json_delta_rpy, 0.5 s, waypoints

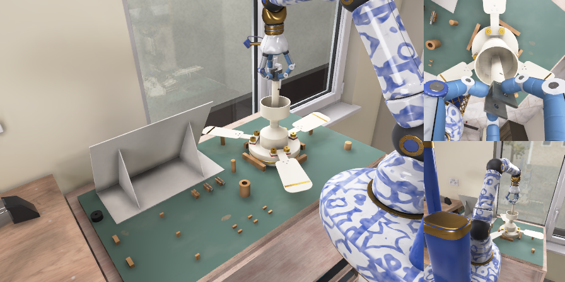R 559 -59 337, -1 -3 -100, -1 -100 3, 23, tips 0 -18 130, 19 7 132, -19 8 132. Base. Camera -175 692 733, 72 -47 -52, -58 -81 -8

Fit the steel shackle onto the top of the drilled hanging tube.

{"arm": {"position": {"x": 0.0, "y": 0.0, "z": -4.2}, "rotation": {"roll": 0.0, "pitch": -0.1, "yaw": 0.0}, "grip": 0.25, "thumb": {"thumb_x": 0.0, "thumb_y": -11.1, "thumb_z": 3.0}, "index": {"index_x": 6.0, "index_y": 6.0, "index_z": 1.0}, "middle": {"middle_x": -6.0, "middle_y": 6.0, "middle_z": 1.0}}, "base": {"forward": 0.0, "left": 0.1, "turn_left": 0.0}}
